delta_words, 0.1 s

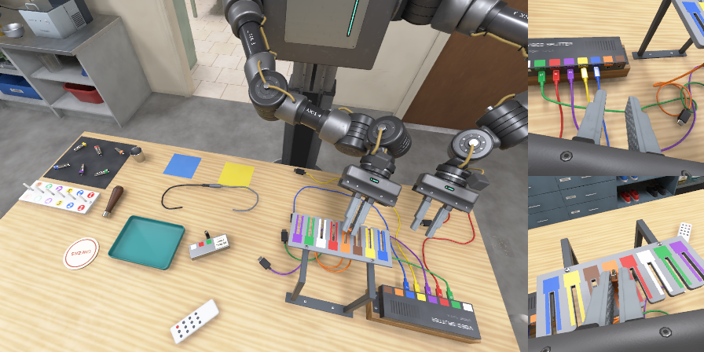R 180 470 217, -42 50 -76, -90 -15 40, 7. L 373 530 242, -41 64 -65, -84 0 54, 23. Base. Camera 693, 0 80 60, 100 0 0

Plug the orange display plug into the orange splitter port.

R right 16 up 5 near 2 ccw 2 tipleft 2 close 7 L right 1 tipaway 0 B500500499
